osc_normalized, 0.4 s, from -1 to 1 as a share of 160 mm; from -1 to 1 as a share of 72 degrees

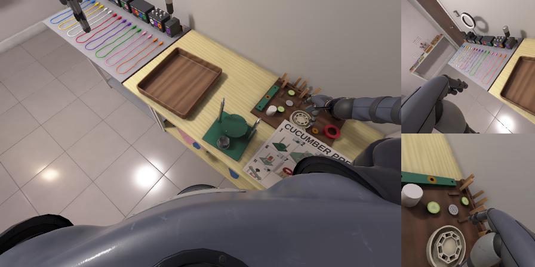R 395 -588 92, -4 -13 -99, 97 -26 0, 96, tips 15 -12 123, 24 106 124, 7 106 125, -10 40 66, -21 39 59. L 560 169 525, 1 0 -100, -97 -26 -1, 96, tips 15 12 123, 21 -106 124, 4 -106 125, -13 -107 122, -28 -104 102. Base. Head -12 66. Camera 109 -13 754, 40 -8 -91, -21 -98 0

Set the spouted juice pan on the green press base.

[-0.001, -0.002, -0.212, 0.000, 0.000, 0.000, -1.00, 0.000, 0.000, 0.000, 0.000, 0.000, 0.000, 0.000, 0.000, 0.000, 0.000, 0.000, 0.000, 0.000, 0.000, 0.000, 0.000, 0.000, 0.000, 0.000, 0.000, 0.000, -1.00, 0.000, 0.000, 0.000, 0.000, 0.000, 0.000, 0.000, 0.000, 0.000, 0.000, 0.000, 0.000, 0.000, 0.000, 0.000, 0.000, 0.000, 0.000, 0.000, 0.000]
